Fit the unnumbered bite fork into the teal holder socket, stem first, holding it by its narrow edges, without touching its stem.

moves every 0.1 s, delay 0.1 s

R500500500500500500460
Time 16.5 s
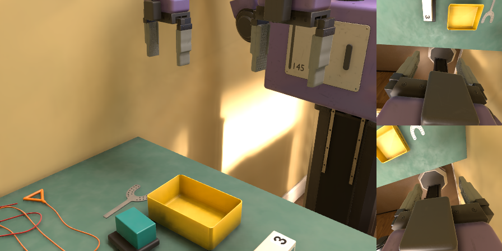C525 R484553457500600500434500575094e518477531 L533544396500600500434500575094e617488394

R500504494499499501460
R499510484498498502463
R498519468496497504500
R497528452494496506500
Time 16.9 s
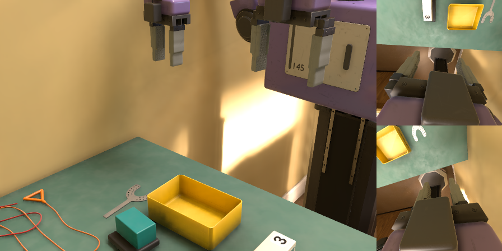C525 R484555455499600499433500574049e517477530 L533544396500600500434500575094e617488394

R497534441492495507500
R497538436491494508500
R497540434491494508500
R497541434491494508500
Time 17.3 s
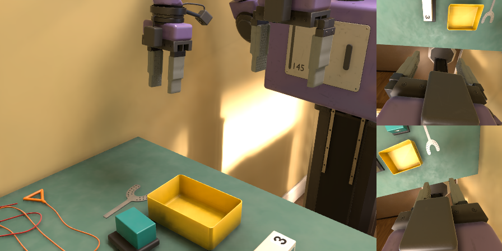C525 R483564439493599493430500571049e515480517 L533544396500600500434500575094e617488394

R498543436490494508500
R498546438490493509500
R498549448490494509500
R499550461491494508500e499523463
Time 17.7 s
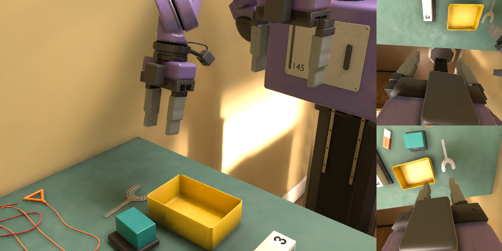C525 R482579417484597482424500566049e513486500 L533544396500600500434500575094e617488394

R499545477493495506500
R499535489495497504500
R499524496
R500515499498499501500
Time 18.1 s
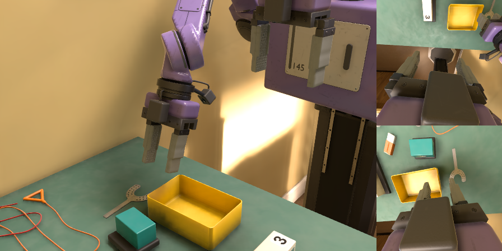C525 R482593409480595474421500562049e513493490 L533544396500600500434500575094e617488394

R500509500
R500505500
hold
R500501500
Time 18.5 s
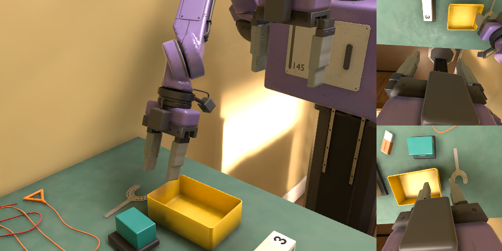C525 R482596409479594473421500561049e513494488 L533544396500600500434500575094e617488394

hold
hold
R500506500500500500482
R501512500
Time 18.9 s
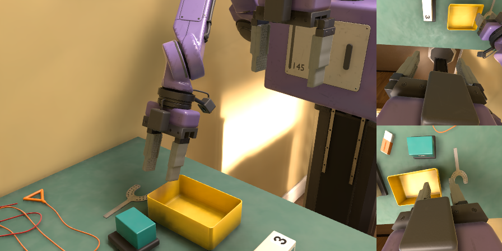C525 R482596409479594473421500561049e513494488 L533544396500600500434500575094e617488394

R501519500
R502522500
R502521500
R501517500499500501500
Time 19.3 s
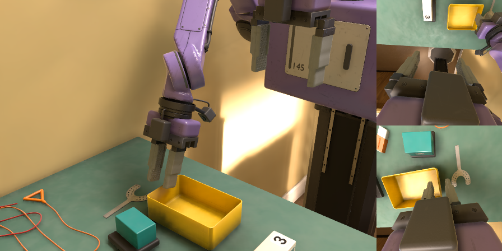C525 R482602409479594473421500561031e513496486 L533544396500600500434500575094e617488394

R501512500
R501508500
hold
R500502500
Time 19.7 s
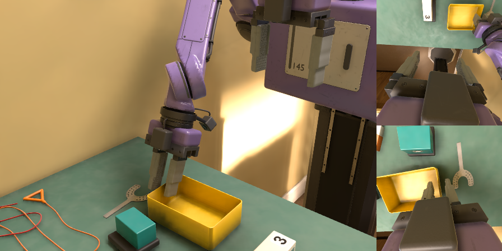C525 R483606409479594472421500561031e514498484 L533544396500600500434500575094e617488394

hold
R500500500500500500470
hold
hold
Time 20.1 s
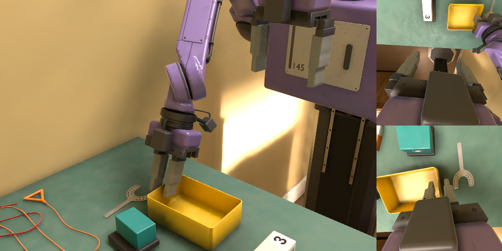C525 R483606409479594472421500561010e514498483 L533544396500600500434500575094e617488394

hold
hold
hold
R503500497500498500500
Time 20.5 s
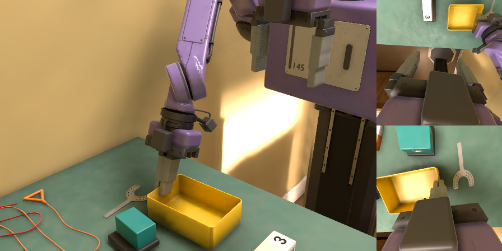C525 R483606409479594472421500561002e514498483 L533544396500600500434500575094e617488394

R506500493500495500500
R510500488500491500500
R513500486500488500500
R513500485500487500500
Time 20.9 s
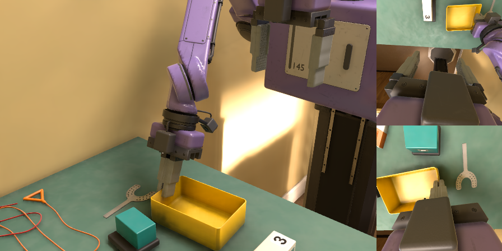C525 R485606406480594471418500557002e513499483 L533544396500600500434500575094e617488394

R512500487500488500500
R510500489500491500500
R508500491500493500528
hold
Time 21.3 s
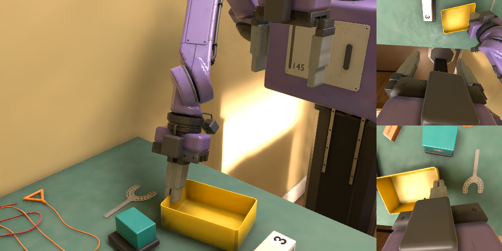C525 R488606402484594469411500546002e511501482 L533544396500600500434500575094e617488394

hold
R501500499500499500500
hold
hold
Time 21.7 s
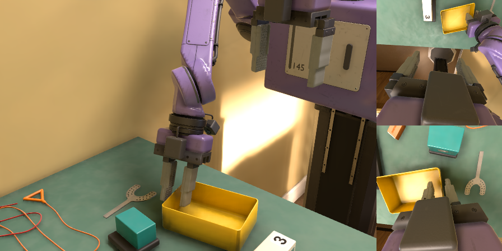C525 R489606401485594469410500543030e511502482 L533544396500600500434500575094e617488394

R500492500
R500483499500501500540
R496469496499504501540
R491462492497508502540
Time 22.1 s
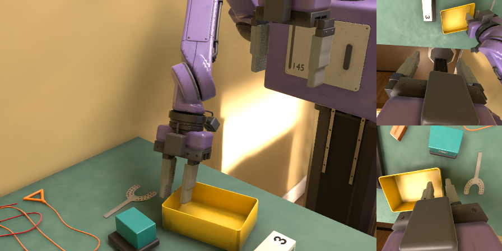C525 R489603401484594469410500544048e511501483 L533544396500600500434500575094e617488394

R481467482495514504515
R471480472493519505500e513508485
R464492464492522506500e511521475
R462500462492522506500e504530473
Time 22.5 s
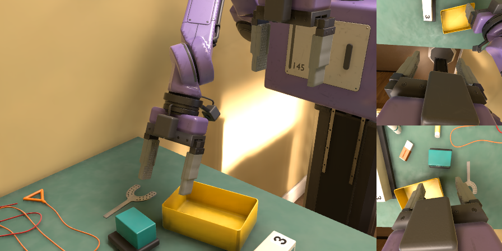C525 R485594397478592467416499554078e515498483 L534544397500600500434500575094e617488394

R468503467493518505500e500529478
R476503476494514504500e497525484
R484502485e495518490
R489501490498505502500e494513495
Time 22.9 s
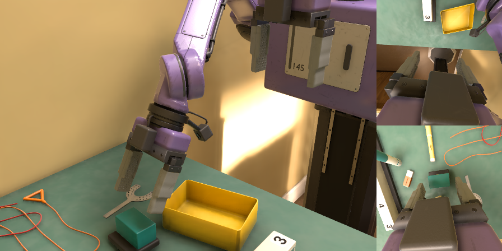C525 R473595385465588467430500572078e515507475 L533544396500600500434500575094e617488394

R494501494499502501500e493509498
R496501496e493506500
hold
R499500499
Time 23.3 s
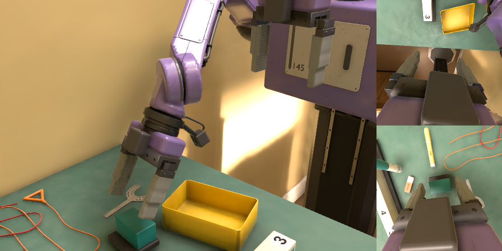C525 R471595383463587466433500574078e513511474 L533544396500600500434500575094e617488394

hold
hold
hold
R501506500500500500497
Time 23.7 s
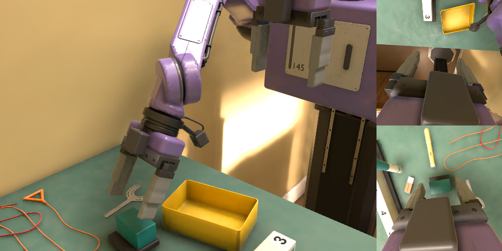C525 R471595383463587466432500574078e513511474 L533544396500600500434500575094e617488394

R502513500
R502522500500500500497
R502527500e497513495
R501526500500499500500e495514496
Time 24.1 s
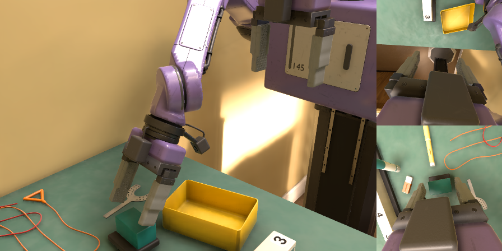C525 R471599383463587466432500574075e513513473 L533544396500600500434500575094e617488394

R501522501e494513496
R500515500e496509498
R501511500e498506498
R500507500e499504499
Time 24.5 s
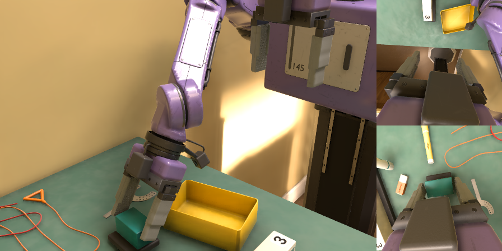C525 R472606383463587466432500573075e511517472 L533544396500600500434500575094e617488394

R500505500e500503499
R500503500e500502499
R500501500e500501500
hold
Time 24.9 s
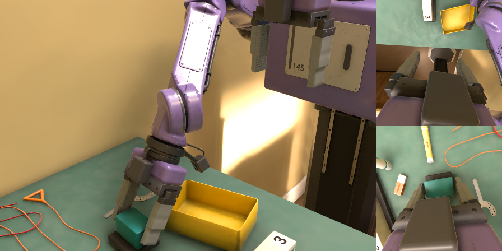C525 R472608383464587466432500573075e511518472 L533544396500600500434500575094e617488394

R500500500500500500460
R500499500500500500460
R500500500500500500490
R500500500500500500490
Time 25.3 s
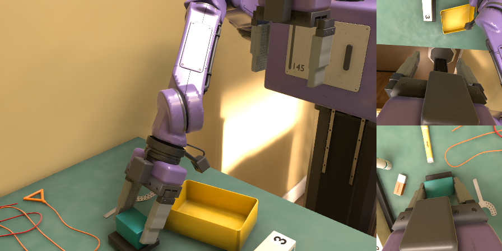C525 R472608383463587466432500573068e511518472 L533544396500600500434500575094e617488394

R500500500500500500490
hold
hold
hold
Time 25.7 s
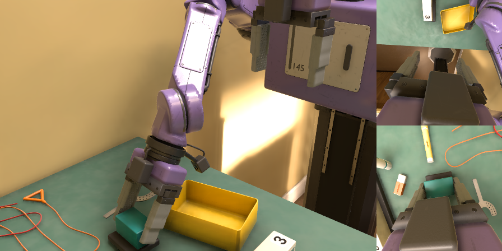C525 R472608383463587466432500573068e511518472 L533544396500600500434500575094e617488394

hold
R498499502500498500500
R497498505500494500500
R495498508500490500500
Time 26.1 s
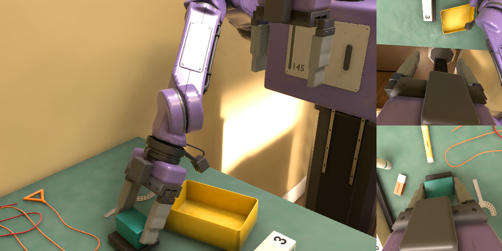C525 R472608383464587466431500573068e511518472 L533544396500600500434500575094e617488394

R493498511500486500500
R492498514500483500500
R492498515500481500500
R492498514500482500500
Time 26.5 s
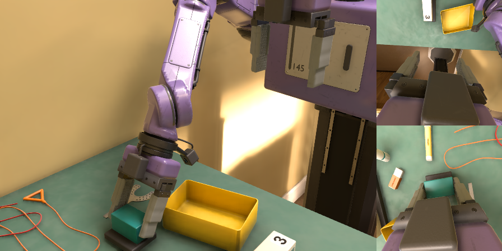C525 R470608386470587461421500561068e506516476 L533544396500600500434500575094e617488394

R493498512500484500500
R494498510500487500500
R496498508500490500500
R497499506500493500500
